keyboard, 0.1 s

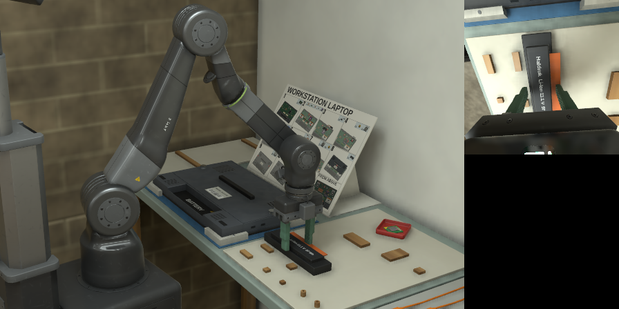R 162 786 1549, 0 100 0, 86 0 51, 57. Base. Camera 827, 0 34 94, 100 -1 0

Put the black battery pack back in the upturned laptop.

> x40
